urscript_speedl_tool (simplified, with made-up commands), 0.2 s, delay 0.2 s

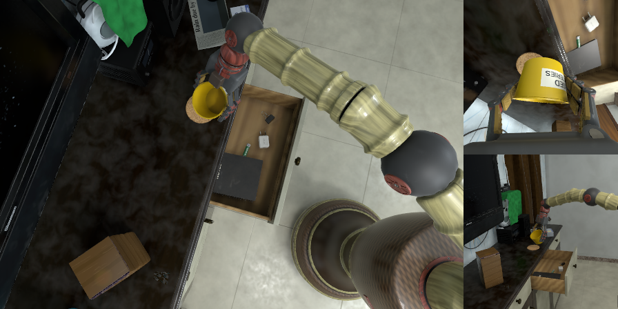R -58 850 312, -31 93 -21, 74 9 -67, 94. Camera 1890, 0 98 18, 100 0 0

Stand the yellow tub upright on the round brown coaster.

speedl(in_tool([-0.010, -0.043, 0.059, 0.23, -0.57, 0.35]), a=5)
rq_move(76)
